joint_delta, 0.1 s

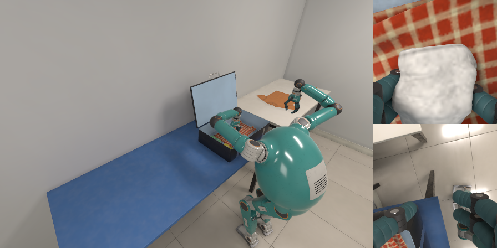R joints 135 129 -77 120 -64 114 25, 296 -456 252, 0 0 -100, -100 0 0, 41, tips 0 -30 145, 12 28 146, -12 29 147. L joints 120 33 -84 87 -85 82 163, 497 -45 34, 0 0 -100, 11 99 0, 31, tips 0 28 146, 12 -20 147, -12 -20 148. Torso joints 365. Base. Camera -397 954 1011, 72 -41 -56, -51 -86 -1

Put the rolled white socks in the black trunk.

Rt500500500i500500500m500501500 L500500500500500500500535t500514499i500479499m500479499 B500500500
